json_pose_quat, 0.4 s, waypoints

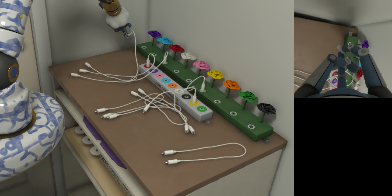R 617 318 968, 48 31 -82, 85 -41 34, 17, tips 0 28 102, 11 -1 143, -10 -1 142. Base. Camera -67 -922 1585, 45 70 -55, 85 -52 4
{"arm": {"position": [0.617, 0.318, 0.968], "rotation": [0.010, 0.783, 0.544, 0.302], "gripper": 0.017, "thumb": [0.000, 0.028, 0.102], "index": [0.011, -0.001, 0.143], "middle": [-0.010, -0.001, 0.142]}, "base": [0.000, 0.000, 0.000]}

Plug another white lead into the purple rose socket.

{"arm": {"position": [0.689, 0.322, 0.948], "rotation": [0.248, 0.628, 0.662, 0.325], "gripper": 0.002, "index": [-0.007, -0.003, 0.133], "middle": [0.008, -0.002, 0.132]}}
